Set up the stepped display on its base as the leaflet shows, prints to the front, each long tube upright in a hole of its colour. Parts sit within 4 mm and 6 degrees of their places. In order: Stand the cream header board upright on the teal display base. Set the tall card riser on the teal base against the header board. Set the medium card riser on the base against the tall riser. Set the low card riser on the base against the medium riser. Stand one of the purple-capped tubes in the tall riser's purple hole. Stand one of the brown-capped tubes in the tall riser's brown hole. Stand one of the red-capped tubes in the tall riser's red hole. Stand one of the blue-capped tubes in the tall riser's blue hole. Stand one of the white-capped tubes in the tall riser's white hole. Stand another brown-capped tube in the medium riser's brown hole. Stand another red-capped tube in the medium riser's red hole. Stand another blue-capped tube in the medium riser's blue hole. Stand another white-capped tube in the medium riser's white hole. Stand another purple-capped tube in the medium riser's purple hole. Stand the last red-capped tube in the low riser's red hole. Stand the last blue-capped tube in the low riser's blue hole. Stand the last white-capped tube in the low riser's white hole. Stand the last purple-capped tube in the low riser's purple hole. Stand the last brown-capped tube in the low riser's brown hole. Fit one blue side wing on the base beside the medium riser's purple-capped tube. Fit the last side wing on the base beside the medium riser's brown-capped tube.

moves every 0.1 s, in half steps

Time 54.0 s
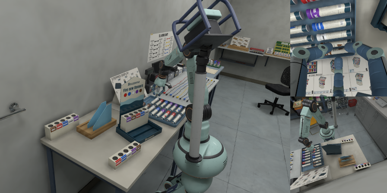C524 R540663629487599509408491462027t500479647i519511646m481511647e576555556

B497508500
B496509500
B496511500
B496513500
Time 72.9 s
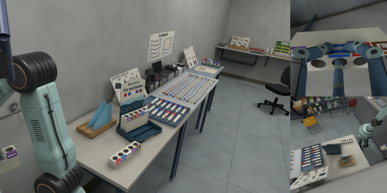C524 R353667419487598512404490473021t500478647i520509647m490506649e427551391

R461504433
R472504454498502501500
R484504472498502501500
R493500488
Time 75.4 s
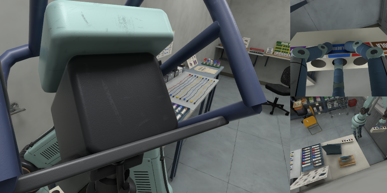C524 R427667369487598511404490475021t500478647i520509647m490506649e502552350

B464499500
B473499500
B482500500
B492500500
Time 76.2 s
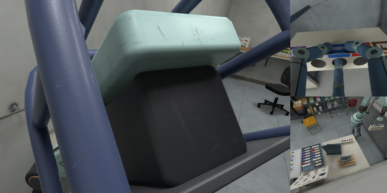C524 R438668364487599511404490475021t500478647i520509647m490506649e514552345

B500493500
B500492500
B500490500
B500488501
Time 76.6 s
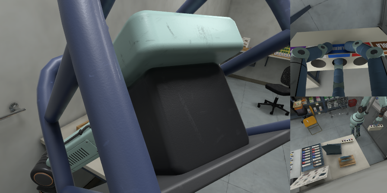C524 R440667367487599511404490475021t500478647i520509647m490506649e516552348

B501487501
B501485500
B501484500
B501483500
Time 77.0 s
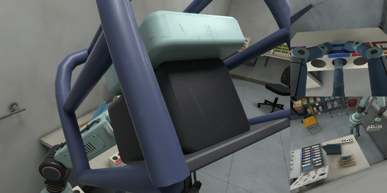C524 R443667372487599511404490475021t500478647i520509647m490506649e518552354

B501481500
B501479500
B501478500
B501477500
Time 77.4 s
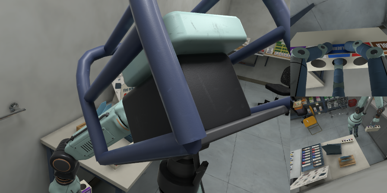C524 R447667381487599511404490475021t500478647i520509647m490506649e522552362

B501476500
B501474500
B502473500
B502472500
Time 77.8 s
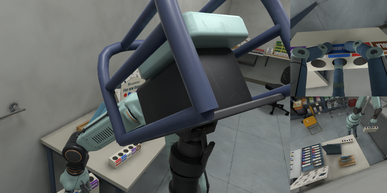C524 R452667391487598511404490475021t500478647i520509647m490506649e527552372

B502471500
B502470500
B502469500
B501468500
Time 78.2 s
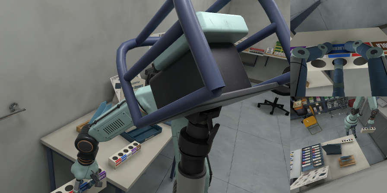C524 R458667403487599511404490475021t500478647i520509647m490506649e533552384

B501466501
B502465501
B502465500
B502465500
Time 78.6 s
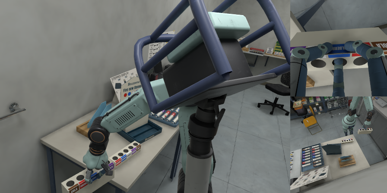C524 R464667417487599511404490475021t500478647i520509647m490506649e540552398

B502463500
B502463500
B502461500
B502461500
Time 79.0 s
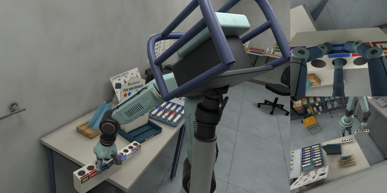C524 R471667431487599511404490475021t500478647i520509647m490506649e547552413

B502462500
B503461500
B503460500
B502460501
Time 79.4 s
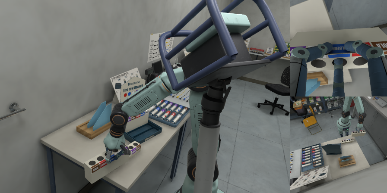C524 R479667447487599511404490475021t500478647i520509647m490506649e554552429

B502460501
B502460500
B502459500
B502459500
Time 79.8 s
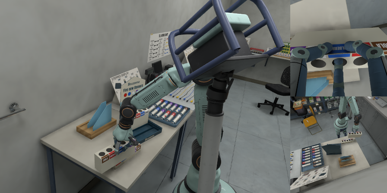C524 R486667463487599511404490474021t500478647i520509647m490506649e562552445

B502460500
B503460500
B503460500
B502460500
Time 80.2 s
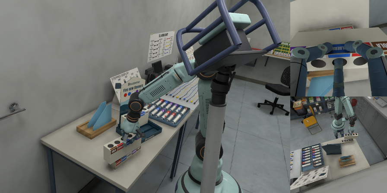C524 R494667479487599511404490474021t500478647i520509647m490506649e570552461

B502461500
B502460501
B502461501
B502462500
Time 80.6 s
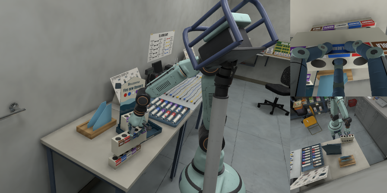C524 R502667495487599511404490474021t500478647i520509647m490506649e577552477

B502462500
B502462500
B502463500
B502464500
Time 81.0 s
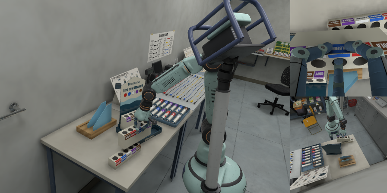C524 R509667510487599511404490474021t500478647i520509647m490506649e584552492

B502465500
B502466500
B502466500
B502468500
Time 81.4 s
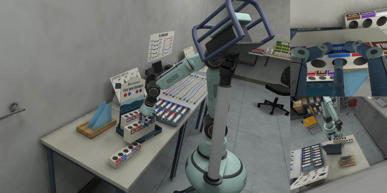C524 R515667524487599511404490474021t500478647i520509647m490506649e591552506

B502468500
B502469501
B502471501
B501472500
